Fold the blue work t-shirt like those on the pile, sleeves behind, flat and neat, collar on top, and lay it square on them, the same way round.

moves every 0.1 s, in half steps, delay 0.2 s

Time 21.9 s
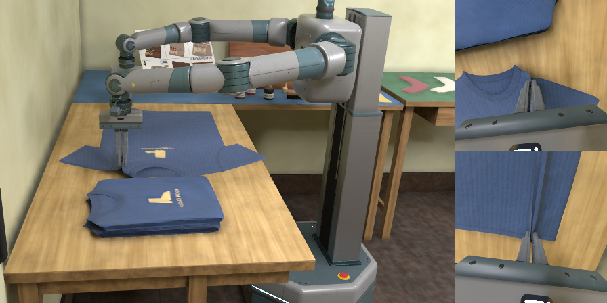C521 R402667795500600500401500486006e476589838 L423666641500600501401500486004e508588632

R502424501e497436488 L504424500e493436510
R504430502e497440488 L504430500e493440510
R504434502e497442488 L504436500e492444512
R504438502e498444486 L502438501e491444514
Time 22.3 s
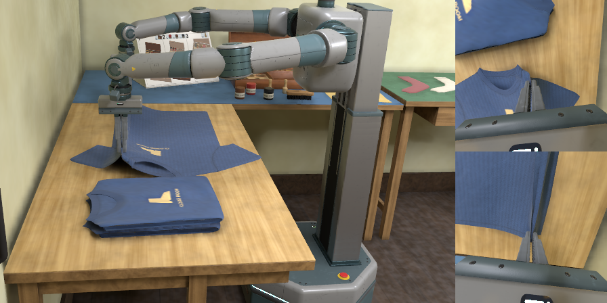C521 R402655795500600500401500486006e476578838 L423654641500600501401500486004e508577631

R502438501e496444485 L502438501e491444514
R502438501e496444485 L502436501e492444512
R502438501e496444485 L504436502e492444512
R504434502e496442485 L504434500e492442512
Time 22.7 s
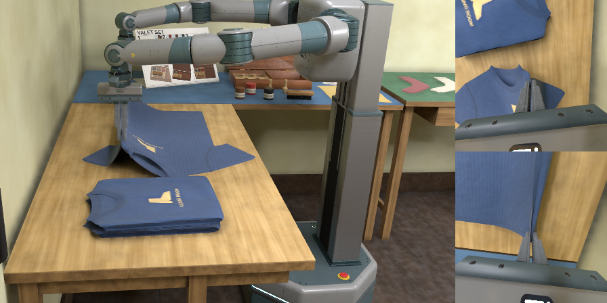C521 R402645795500600500401500486006e476568838 L423645641500600501401500486004e508567631

R504434500e496442485 L504436500e492442512
R504436500e496442485 L504436502e492444512
R504436502e496444485 L504436502e491444514
R504438502e496444485 L504436502e491444514
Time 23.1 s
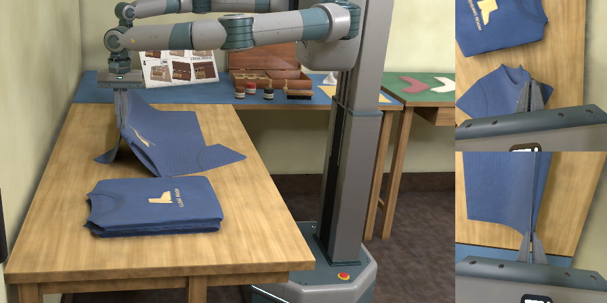C521 R402635795500600500401500486006e476558838 L423634640500600501401500486004e508557631

R504436502e496442485 L502436501e491442514
R504436502e496442485 L502436501e491444514
R502436501e496444485 L504436500e491444514
R504438502e496444485 L504438500e492444512
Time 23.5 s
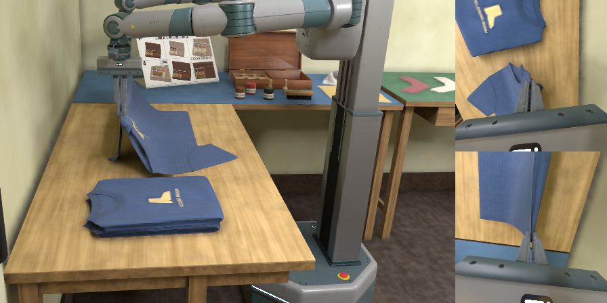C521 R402625795500600500401500486006e476548838 L423625641500600501401500486004e508547631

R504444502e497448483 L504444500e491448514
R504452500e497454483 L504452502e490456513
R504464502e495466482 L504464502e490468513
hold
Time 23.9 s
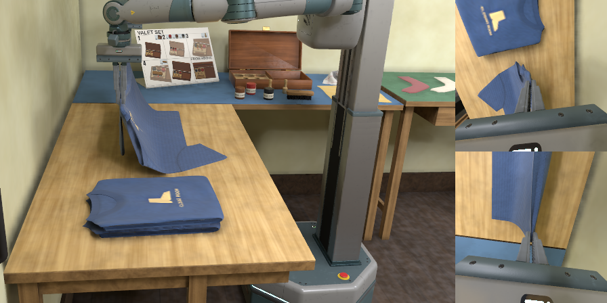C521 R402616795500600500401500486006e476538838 L423615640500600501401500486004e508537631

hold
L503492499
hold
hold
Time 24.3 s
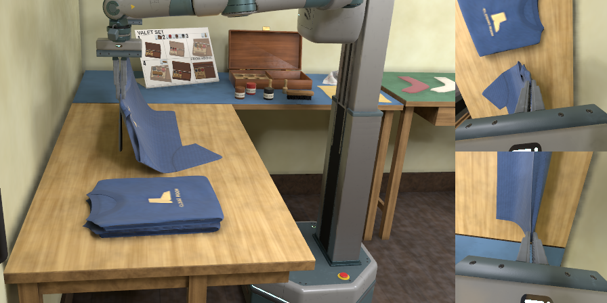C521 R402613795500600500401500486006e476533838 L423612641500600501401500486004e508533631

R504494500
hold
L504496502
hold
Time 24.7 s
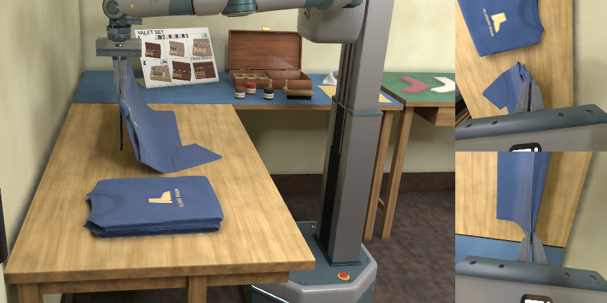C521 R402612795500600500401500486006e476533838 L423612640500600501401500486004e508532631

hold
hold
hold
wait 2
R504488502 L504488500499500502500
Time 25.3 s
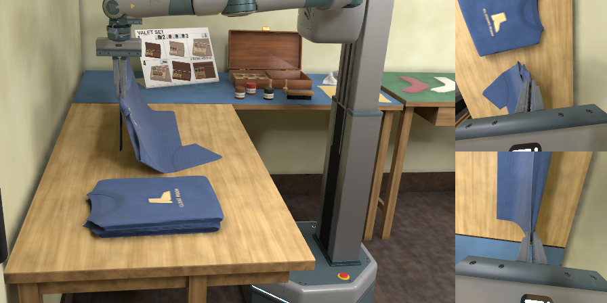C521 R402612795500600500401500486006e476533838 L423612641500600501401500486004e508532631

R504476502500500504500 L504476500497500505500
R501458503498500508500 L503460499498500508500
R501444503499500511500 L501444498497500512500
R497430501498500514500 L498430499498500514500
R495420502499500517500 L495418497497500516500
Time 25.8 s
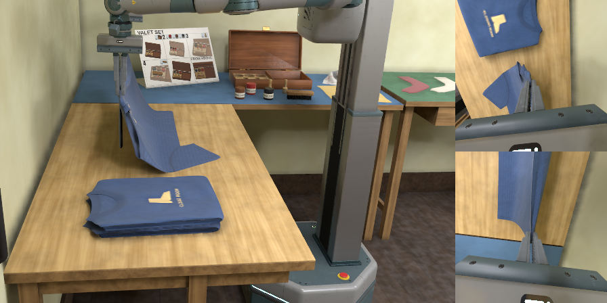C521 R401609795497600499401497486006e476532840 L423608640497600500401497486004e510531629

R489410499498500519500 L490412498498500519500e519456478
R487408499497500521500 L486410496497500521500
R483408499497500521500 L484408497497500521500
R480408500497500521500 L482408496497500521500
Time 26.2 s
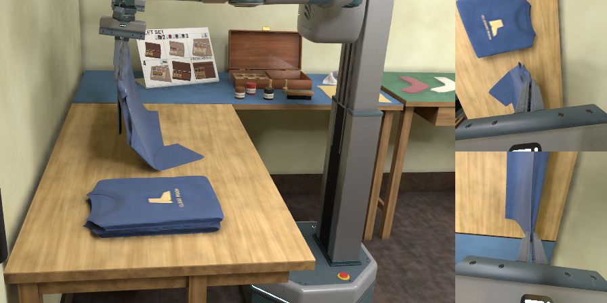C521 R400596795488599499402488486006e478526846 L422596640488599498402488486004e514525624

R476408500497500521490e507456508 L478408499497500521500
R475408497497500521500 L476408495496500522500e509462495
R475408497496500522500 L473410496496500522500
R473408496498500523500 L471408495495500524500
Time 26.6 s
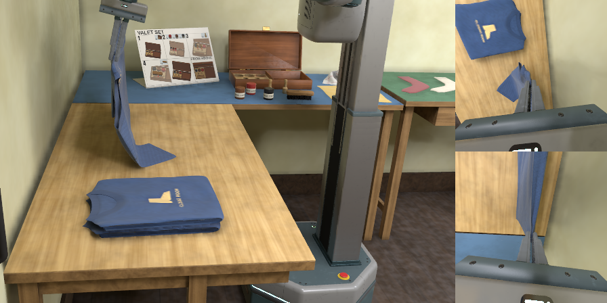C521 R396582795477597497404477486005e480519850 L418582639477597496404476487004e517518621

R469410496496500527500 L469410496497500525500
R461410498497500530500 L462410496495500529500
R456414495496500531500 L456414495497500530500
R450414494496500531500 L451416492496500531500
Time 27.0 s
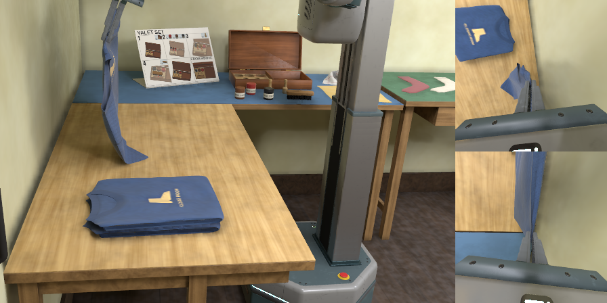C521 R391568794464593495408464487005e481512851 L413568639464593495408464487004e520512619

R445420494495500531500 L444420492496500531500
R442424493495500531500 L442422491495500531500e491480514
R444432492495500529500 L443430494496500527500
R448440493497500525500 L450440494495500524500
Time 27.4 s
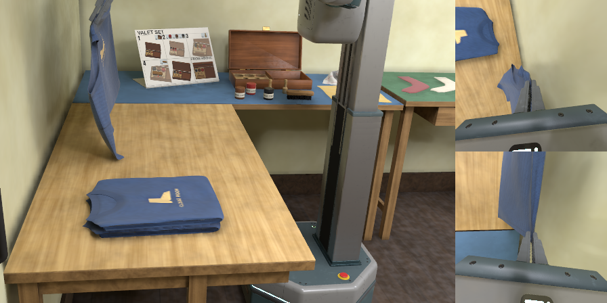C521 R383555793450586493415449488005e482509852 L404555637449586493415449488004e521509618

R458452496497502521500 L460454495498500519500
R469464496500502515500 L469464496498500514500
R483478499 L481476498498500510500
R494488499499500506500
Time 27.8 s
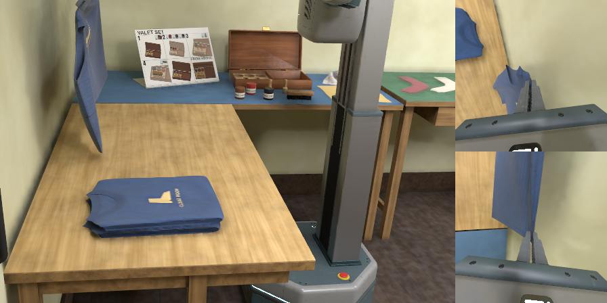C521 R374546792439579491422438489005e482507850 L396546636439579491422438489004e520506620

Re497494492
hold
R504496502
R504496502500500500500
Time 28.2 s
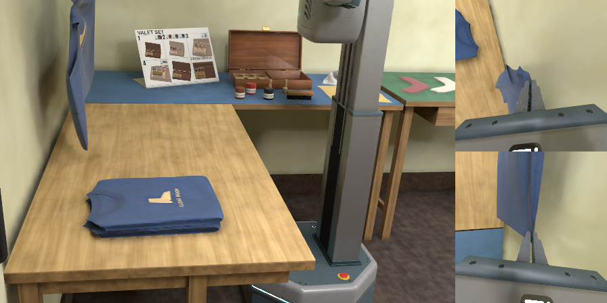C521 R372544791436577491424436490005e482507850 L394544636437577491424436490004e519506621

hold
hold
hold
hold
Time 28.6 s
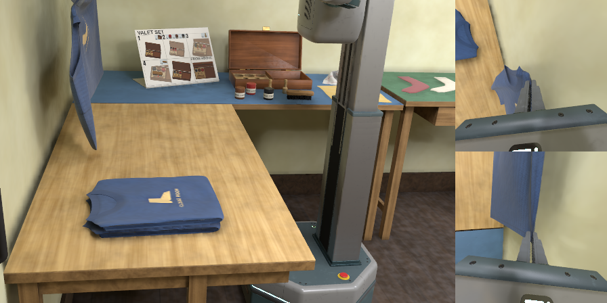C521 R372544791437577491424436490005e482506850 L394544636437577491424436490004e519506621

hold
hold
hold
hold
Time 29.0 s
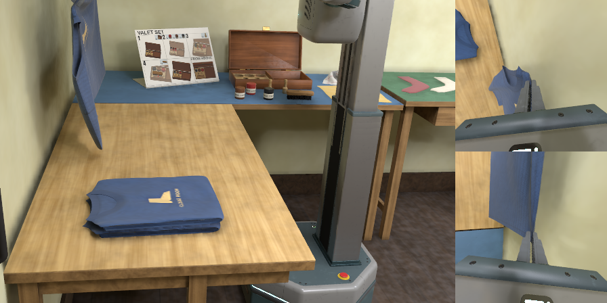C521 R372544791437577491424436490005e482506850 L394544636437577491424436490004e519506621

hold
hold
hold
hold
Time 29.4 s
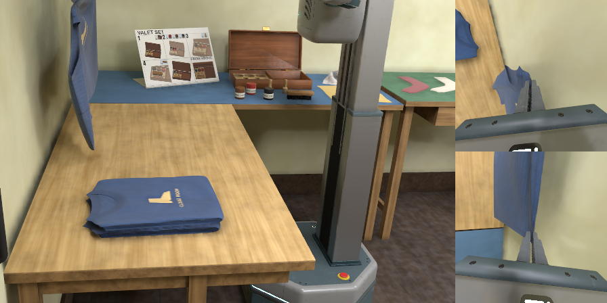C521 R372544791437577491424436490005e482505850 L394544636437577491424436490004e519506621

hold
hold
hold
hold
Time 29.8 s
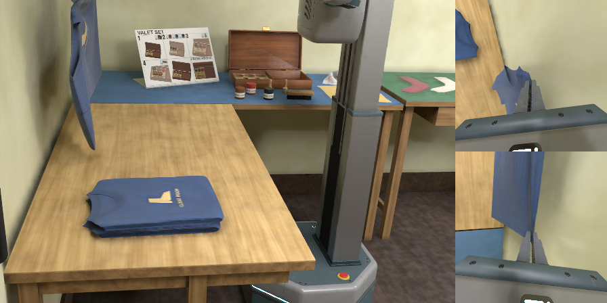C521 R372544791437577491424436490005e482506850 L394544636437577491424436490004e519506621

hold
hold
hold
hold
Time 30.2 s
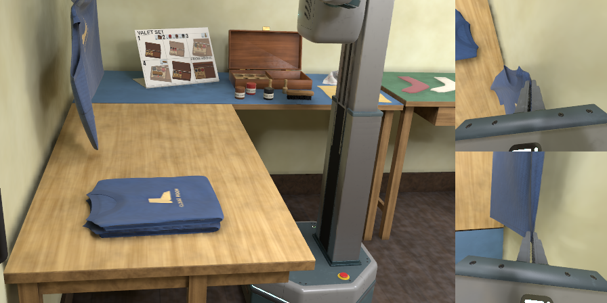C521 R372544791437577491424436490005e482506850 L394544636437577491424436490004e519506621

hold
hold
hold
hold
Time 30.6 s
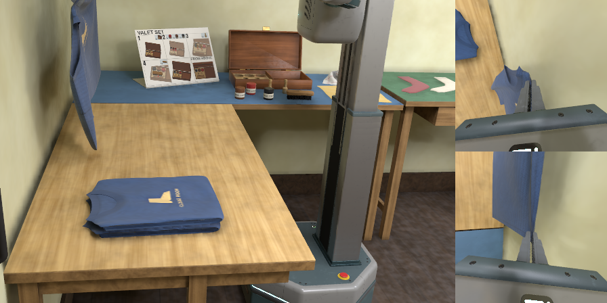C521 R372544791437577491424436490005e482506850 L394544636437577491424436490004e519506621

hold
hold
hold
hold
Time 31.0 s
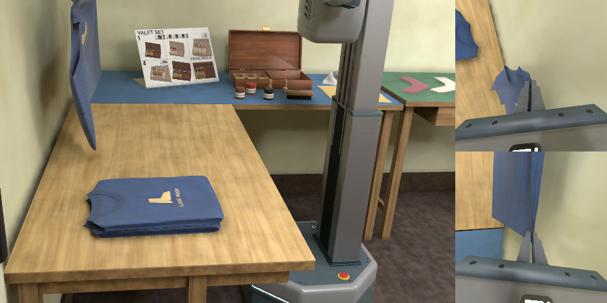C521 R372544791437577491424436490005e482506850 L394544636437577491424436490004e519506621

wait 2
R496490498 L498490499
R489482499501500503500 L489482499501500503500
R478472496500500504500 L477472498
R473468496 L472468498500500504500
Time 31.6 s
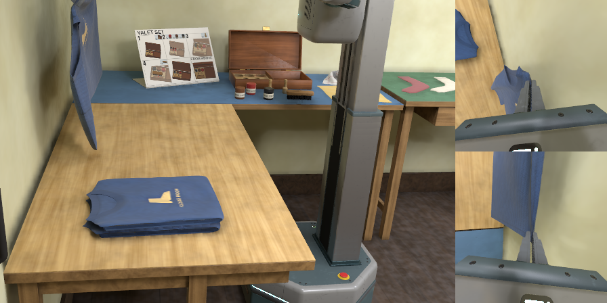C521 R372544791437577491424436490005e482505850 L394544636437577491424436490004e519506621

R485478500499500506500 L487478500499498506500
R508496502498500508500 L508496502498498508500
R535518505 L536518503
R556534508 L555534506
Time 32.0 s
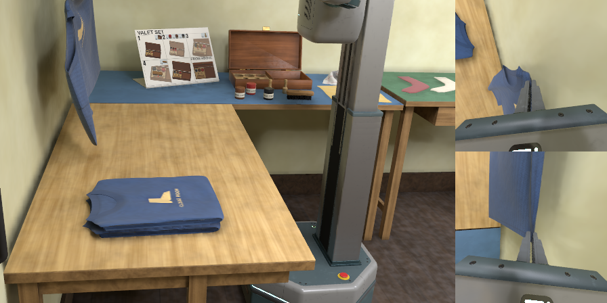C521 R368540791436576491425435490005e481504846 L390540635435576491425435490004e516505624

R566544511 L566544509498500504500e541522451
R568550510499500502500 L568550510e542520453
R568554510 L568552510
R566556509 L566554509
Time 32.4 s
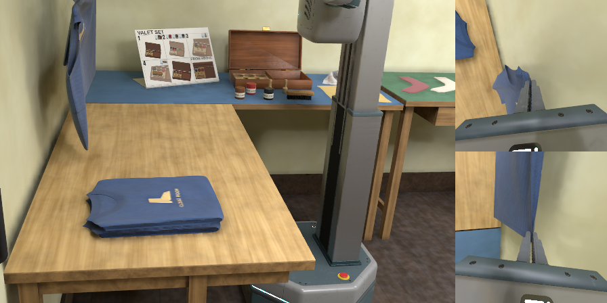C521 R375544792433574491427432490005e484507854 L396544636433574490427432490004e522508617

R566556511 L566556509500500500500
R566554511499500502500 L566556509
R566554511 L566554509
R566556509 L566554509
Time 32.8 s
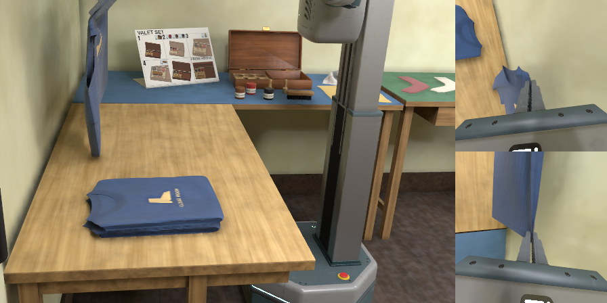C521 R385553793433573491427432490005e487511863 L407553638432573489428432490004e530511609

R566556511e517522530 L565556508499500502500
R565558508 L565556508
R565558508 L564558510
R564558510 L565558508
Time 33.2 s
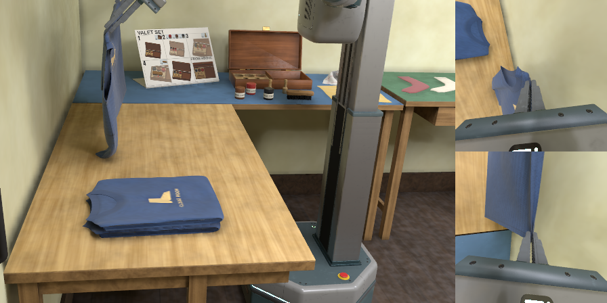C521 R395562795432573491428431490005e491516870 L417562639432573489428431490004e537516604

R564558510 L562558509502500501500e535524477
R564558510501500503500 L562558509
R562558509 L562556509
R562558509 L562558509
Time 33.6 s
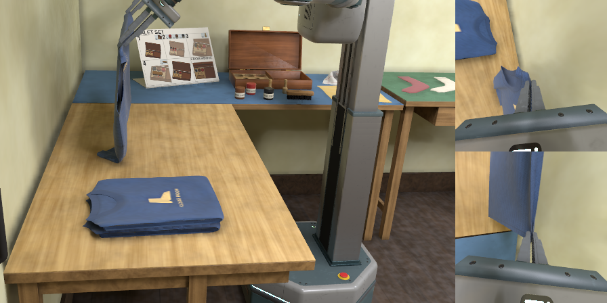C521 R405572796432573491428431490005e495520876 L427572640432572489428431490004e543520599

R560558508 L562558509499500502500
R562558509 L562560509
R562558509 L562558509
R562560509 L562558509
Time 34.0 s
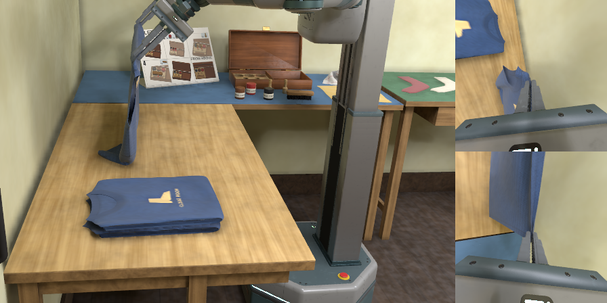C521 R415582797431572491429430490005e498525880 L436582642431572490429431490004e549525596

R559560510499500502500e517528517 L562560509
R560560508 L560560508
R560560508 L560560508
R562560509 L560560508499500502500
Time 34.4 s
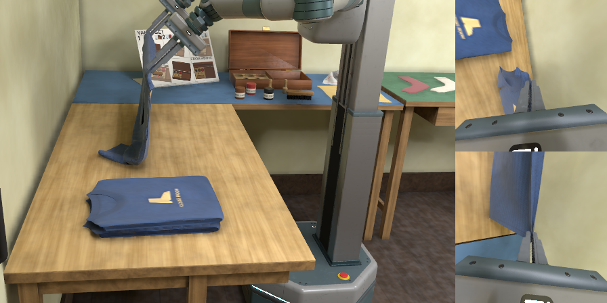C521 R424592799431572491429430490005e501531884 L446592643431572490429430490004e554530593

R562560509 L560558508
R562558509 L562558509
R562558509 L562558509
R562560509499500502500 L562558509
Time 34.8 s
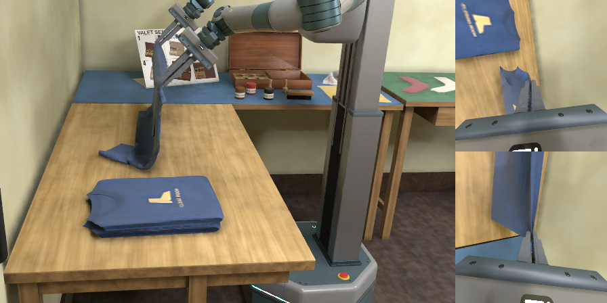C521 R433602800431571490429430490005e504536886 L455602644431571489429430490004e559535591

R562560509 L562558509e526526492
R561558511 L562558509501500503500e524526496
R562558509 L562558509e521524497
R562558509 L562560509e521526497
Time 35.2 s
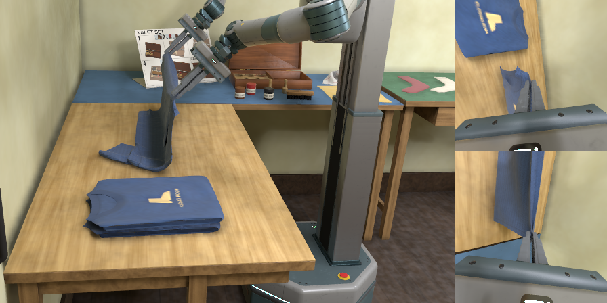C521 R443612801430571490430430490005e507542888 L465612646430571489430430490004e564539590

R562560509 L560560508500500500500
R560560508 L560560508
R561560511e515536500 L560560508
R562560509 L560560508
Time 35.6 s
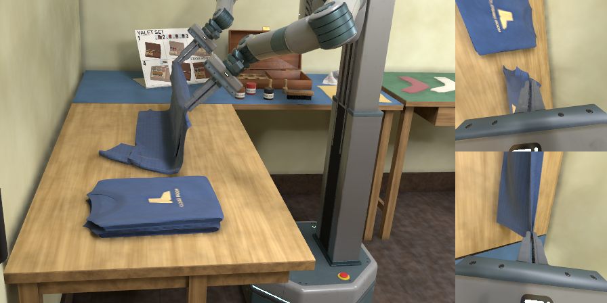C521 R453621802430571490430429490005e510549890 L475622647430570490430429490004e568543590

R560560508 L560560508
R560560508 L562560509
R560560508 L562560509
R561560511 L562560509
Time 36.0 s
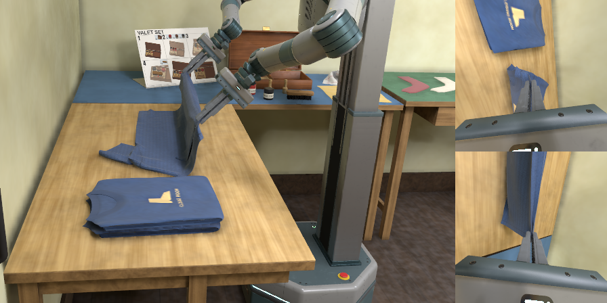C521 R462631804430571490430429490005e513555890 L484632648430571490430429490004e571548590

R562560509 L560560508
R562560509e518540495 L560558508
R562560509e518540495 L562558509
R562558509e516538494 L562558509
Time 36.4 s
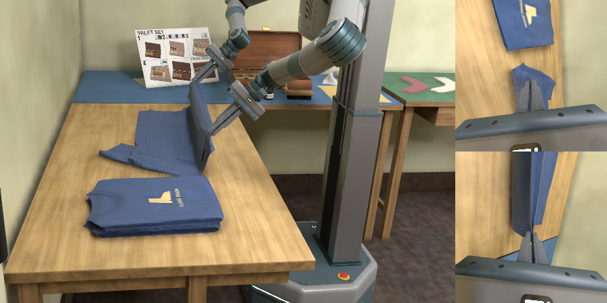C521 R472641805430571490430430490005e517562890 L493642650430571490430429490004e574554590

R562558509 L562558509
R564558510 L562558509
R564558510 L564556510
R566556511 L566556509e511532510
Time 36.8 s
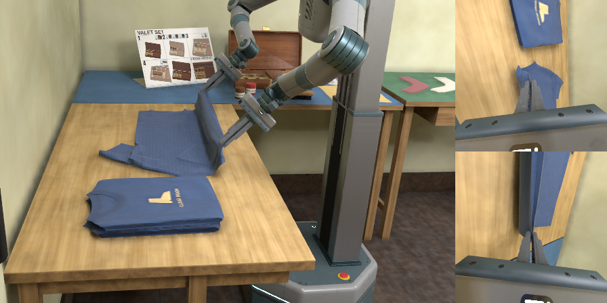C521 R481651807430571490430429490005e520568890 L503651651430571490430429490004e577559591

R566554509 L566554509e511532510
R566552509 L566552509e511532510
R562548509 L562546509e511530510
R556540508 L556540508
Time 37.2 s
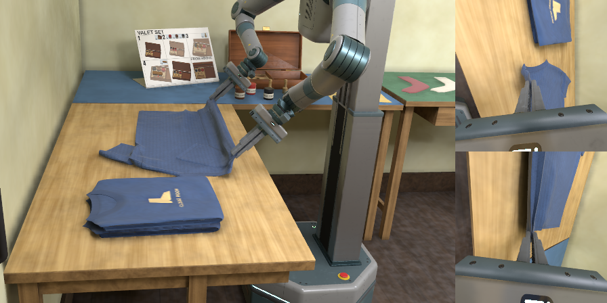C521 R491661808430571490430429490005e524575889 L513661652430571489430429490004e579565593

R545530508 L545530508
R535522505 L535522505
R522514504 L522514504
R513506501
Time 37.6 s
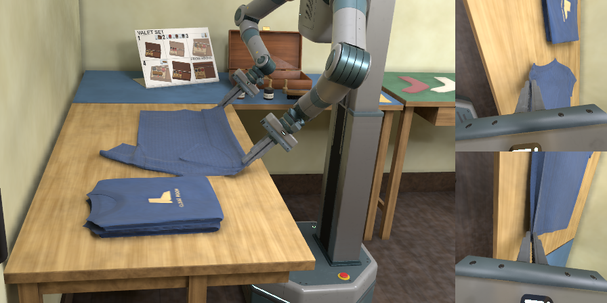C521 R500668809430571490430429490005e528580888 L522668654430571490430429490004e581570594

hold
hold
hold
R502498501500500500517 L503498499500500500518
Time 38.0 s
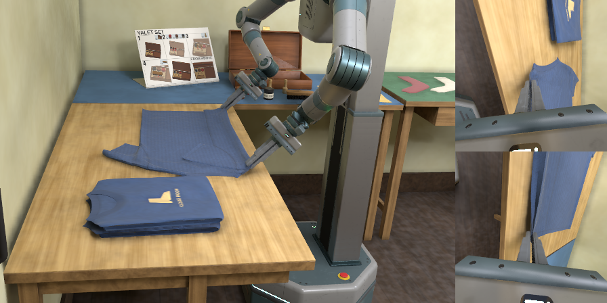C521 R503670810430571490430430490005e529582888 L525670654430571490430429490004e582571595

hold
hold
hold
hold
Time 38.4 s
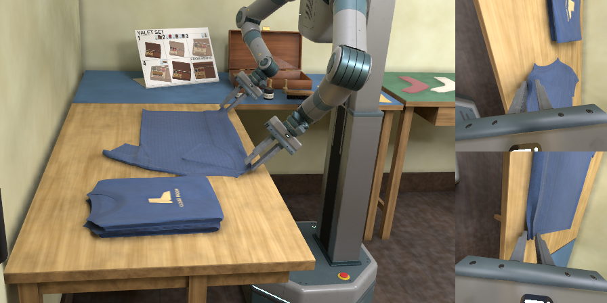C521 R503670810430571490430430490022e529582888 L525670654430571490430429490022e582571595

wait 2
R514494502 L514494504
R527488504500500500503 L526488506500500500503
R541478506501500498500e510498507 L541478506501500498500
R543468507501500494505e506488511 L544468505501500494506
R524458505504500482500 L527458504502500481500
